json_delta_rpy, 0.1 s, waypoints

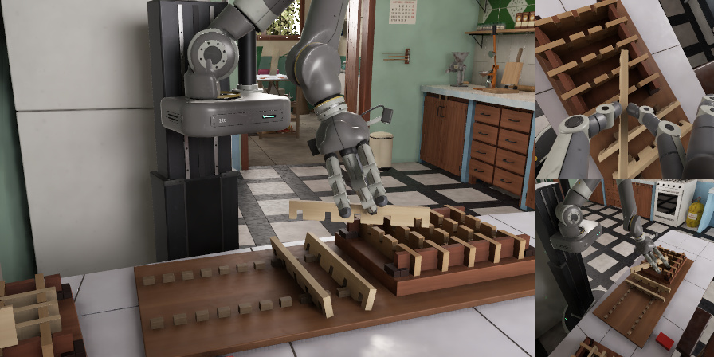R 534 91 134, 42 20 -89, 69 -71 17, 5, tips 0 -16 175, 30 123 158, 0 12 177, -30 127 154. Base. Camera 1189 -522 415, -83 50 -26, 51 86 0

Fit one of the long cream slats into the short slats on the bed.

{"arm": {"position": {"x": 2.6, "y": 66.8, "z": -0.5}, "rotation": {"roll": -1.1, "pitch": -0.1, "yaw": 13.4}, "grip": 0.00, "thumb": {"thumb_x": 0.0, "thumb_y": 28.4, "thumb_z": -15.1}, "index": {"index_x": 0.0, "index_y": 3.2, "index_z": -3.3}, "middle": {"middle_x": 0.0, "middle_y": -42.4, "middle_z": -27.3}, "ring": {"ring_x": 0.0, "ring_y": 0.5, "ring_z": 0.4}}, "base": {"forward": 1.0, "left": 0.0, "turn_left": 0.0}}
